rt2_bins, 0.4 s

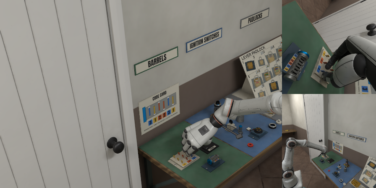R 612 190 40, 47 9 -88, -14 99 3, 0, tips 21 51 177, 22 82 178, 9 62 106, -14 58 94, -31 56 85. Base. Camera -526 939 1144, 79 -36 -49, -45 -89 -8

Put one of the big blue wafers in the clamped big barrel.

0 128 128 126 128 128 128 255 128 128 128 128 128 128 128 128 128 128 128 128 128 128 128 128 128 128
